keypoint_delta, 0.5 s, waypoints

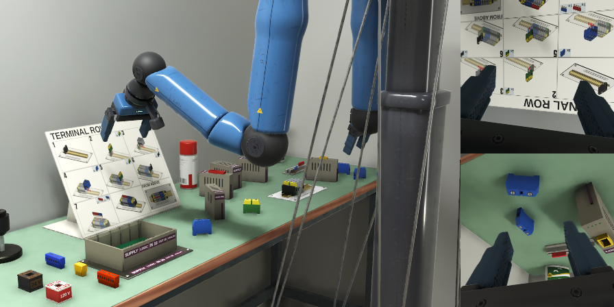R 422 378 2009, -21 89 41, -74 13 -66, 62. L -263 243 1482, -37 74 56, -84 0 -55, 94. Base. Camera 490, 0 20 98, 100 0 0

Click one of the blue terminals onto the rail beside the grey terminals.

R527543511498500500477479527 L500500500500500500500500500 B500500500
